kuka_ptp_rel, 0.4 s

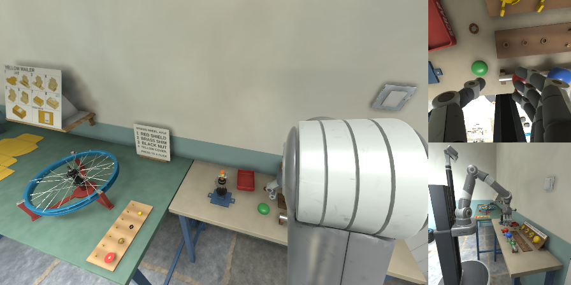R joints -53 16 -61 122 1 60 68, 478 -19 111, 0 -1 -100, -21 -98 1, 60, tips 0 -42 176, 30 41 178, 0 41 178, -30 40 178. Torso joints 653. Base. Camera 24 175 735, 76 17 -62, 22 -98 0

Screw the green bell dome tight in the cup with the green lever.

PTP_REL {A1 4.76, A2 1.28, A3 11.94, A4 -0.66, A5 1.14, A6 -3.68, A7 -25.77}
